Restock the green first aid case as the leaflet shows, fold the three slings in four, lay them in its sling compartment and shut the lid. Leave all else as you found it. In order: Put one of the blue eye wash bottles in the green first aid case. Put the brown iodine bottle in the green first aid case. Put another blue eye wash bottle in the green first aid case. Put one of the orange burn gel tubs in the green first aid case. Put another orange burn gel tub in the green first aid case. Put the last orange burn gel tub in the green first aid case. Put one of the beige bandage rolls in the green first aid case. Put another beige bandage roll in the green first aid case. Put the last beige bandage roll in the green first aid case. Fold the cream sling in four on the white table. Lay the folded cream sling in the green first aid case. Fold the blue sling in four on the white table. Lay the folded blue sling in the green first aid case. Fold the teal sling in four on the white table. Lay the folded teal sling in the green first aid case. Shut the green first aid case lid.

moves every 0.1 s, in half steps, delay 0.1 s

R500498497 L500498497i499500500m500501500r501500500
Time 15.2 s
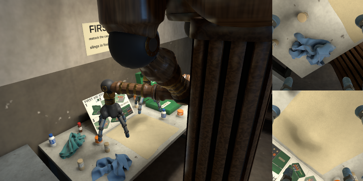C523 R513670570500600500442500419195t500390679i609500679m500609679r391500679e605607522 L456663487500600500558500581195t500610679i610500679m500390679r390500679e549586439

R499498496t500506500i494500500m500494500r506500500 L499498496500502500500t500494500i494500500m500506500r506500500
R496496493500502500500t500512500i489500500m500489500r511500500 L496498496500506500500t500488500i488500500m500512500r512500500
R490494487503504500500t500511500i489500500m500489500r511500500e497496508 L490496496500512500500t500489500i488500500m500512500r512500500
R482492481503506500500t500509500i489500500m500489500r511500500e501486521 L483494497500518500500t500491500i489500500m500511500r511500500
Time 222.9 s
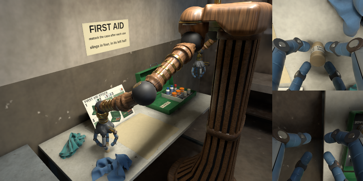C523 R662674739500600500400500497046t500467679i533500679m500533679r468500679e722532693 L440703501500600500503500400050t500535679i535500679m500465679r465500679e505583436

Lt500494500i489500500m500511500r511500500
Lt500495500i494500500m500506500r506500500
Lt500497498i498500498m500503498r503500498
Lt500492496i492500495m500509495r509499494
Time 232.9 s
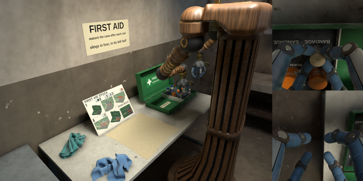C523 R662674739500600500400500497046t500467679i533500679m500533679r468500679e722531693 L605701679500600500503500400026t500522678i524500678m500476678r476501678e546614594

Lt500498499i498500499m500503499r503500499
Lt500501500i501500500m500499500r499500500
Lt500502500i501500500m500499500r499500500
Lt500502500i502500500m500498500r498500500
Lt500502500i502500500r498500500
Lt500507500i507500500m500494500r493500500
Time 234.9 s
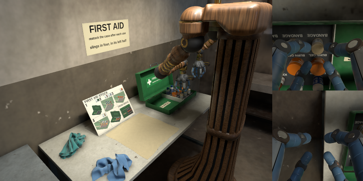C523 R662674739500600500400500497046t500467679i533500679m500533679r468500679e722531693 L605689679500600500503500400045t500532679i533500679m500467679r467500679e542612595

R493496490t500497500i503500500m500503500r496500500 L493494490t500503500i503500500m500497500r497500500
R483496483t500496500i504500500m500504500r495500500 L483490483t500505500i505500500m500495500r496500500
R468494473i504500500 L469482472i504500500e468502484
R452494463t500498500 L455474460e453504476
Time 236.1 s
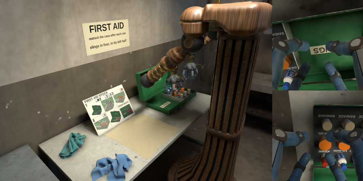C523 R632672715500600500400500491055t500463679i537500679m500537679r463500679e711533702 L576680652500600502487502401055t500537679i537500679m500462679r463500679e515618569

R445506444500472500500 L435506432496526501500e445492442
R448506447500470500500 L435506432496526501500e447486440
R447504449500470500500 L434504433499526501500e448484436
R447504449500470500500 L434506433499526501500e448482433
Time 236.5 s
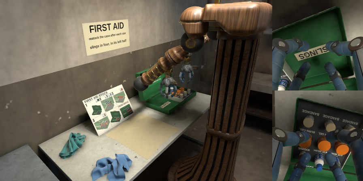C523 R619674704500600500405500470055t500463679i537500679m500537679r463500679e701537708 L562681637500600501468501405055t500537679i537500679m500462679r463500679e503618553

R447504446500470500500 L435506432497526500500e451478433
R448506447500472500500 L434504433497526500500e452472432
R448506447500472500500 L434504433497526500500
R448506447500470500500 L434504433497526500500
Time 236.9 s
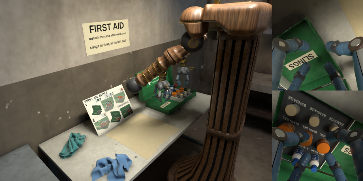C523 R608675693501600500414501449055t500463679i537500679m500537679r463500679e689541714 L547683622500600501449501414055t500537679i537500679m500462679r463500679e491613536

R448506447500470500500 L435506432499526501500
R448506447500470500500 L437506433500526500500
R448504447499470501500 L437504433499524499500
R448504447499472501500 L435504435497524500500e467452432
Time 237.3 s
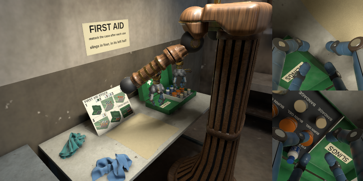C523 R596677681501600500428500430055t500463679i537500679m500537679r463500679e674547719 L533684608500600501433501426055t500537679i537500679m500462679r463500679e483606518

R447506449500472500500 L437504433499526501500e469446435
R447506449500470500500 L435504432499526501500
R447506446500470500500 L434504433499524499500
R445506444501472501500 L435504435499524499500
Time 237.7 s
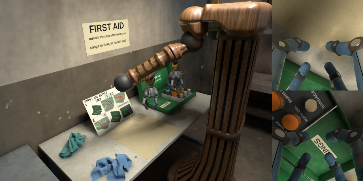C523 R584679670501600500446500416055t500463679i537500679m500537679r463500679e656551722 L518685593500600500419500441055t500537679i537500679m500462679r463500679e477594502

R444510440501472501500e404522499 L435504435500524500500
R444514440500472500500 L437504433500526500500
R444516440500472500500 L437504433500526500500
R444516437500474500500 L437504433500524500500
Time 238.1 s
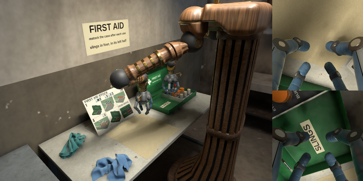C523 R571681657501600500466500406055t500463679i537500679m500537679r463500679e636557721 L504687578501600500409501458055t500537679i537500679m500462679r463500679e474583486

R445516439500474500500 L437504433499524501500
R447516437499474501500 L437504436499526501500
R445516439500474503500 L437504436500526500500
R447516440500474503500e413516468 L440504436500524500500
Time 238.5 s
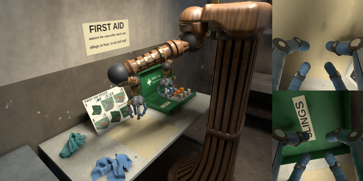C523 R560685645501600500483500401055t500463679i537500679m500537679r463500679e615563716 L492688565500600500403500474055t500537679i537500679m500462679r463500679e475571473

R451514447500476500500e420512467 L445504442500522500500
R458512454500480500500e437514470 L452502452500518500500
R473508467499486501500e458510477 L468500467500512500500
R487504482499492501500 L483500480499508501500
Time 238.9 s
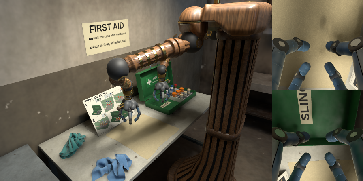C523 R548689631501600500503500400055t500463679i537500679m500537679r463500679e598567709 L478689551501600500400501492055t500537679i537500679m500462679r463500679e476562465

R494500494 L494498491
hold
hold
hold
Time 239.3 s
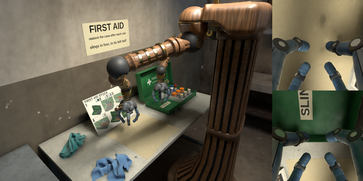C523 R547689630501600500505500400055t500463679i537500679m500537679r463500679e595568707 L476689550500600500400500495055t500537679i537500679m500462679r463500679e476560463

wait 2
R504500501 L504498501
L506498503
hold
R504498501
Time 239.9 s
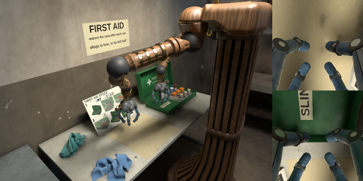C523 R547689630500600500505500400055t500463679i537500679m500537679r463500679e595568707 L476689550500600500400500495055t500537679i537500679m500462679r463500679e476560464

hold
hold
B499503500
B495513500
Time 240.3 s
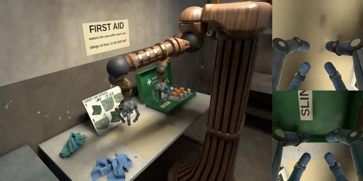C523 R547689630500600500505500400055t500463679i537500679m500537679r463500679e595568707 L477689550500600500400500495055t500537679i537500679m500462679r463500679e476560464

B489525500
B484536500
L500500489503500500500 B481544500
B480549500
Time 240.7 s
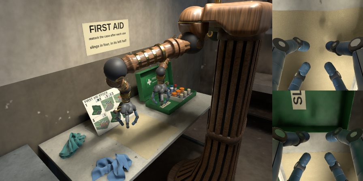C523 R544689618500600499505499400055t500463679i537500679m500537679r463500679e593568697 L474689537500600499400500495055t500537679i537500679m500462679r463500679e474560453

B481548500
B483542500
B486532500
B491521500
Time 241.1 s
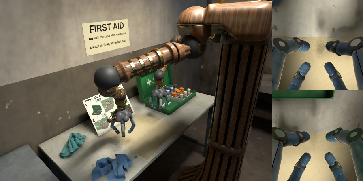C523 R538689595501600500505500400055t500463679i537500679m500537679r463500679e587568675 L468690515500600501400500495055t500537679i537500679m500462679r463500679e469560431

hold
hold
hold
hold
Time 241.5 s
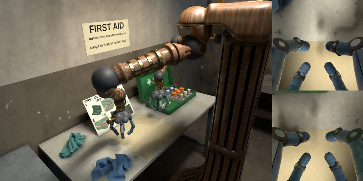C523 R538689593500600500505500400055t500463679i537500679m500537679r463500679e587567669 L468689513500600500400500495055t500537679i537500679m500462679r463500679e467560426

hold
hold
hold
hold
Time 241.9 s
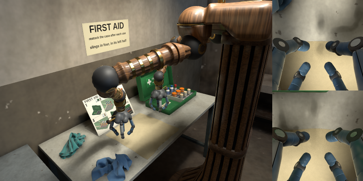C523 R538689592500600500505500400055t500463679i537500679m500537679r463500679e586568669 L468689512500600500400500495055t500537679i537500679m500462679r463500679e468560425

hold
R503500503
R503500500
R503504500 L501504499
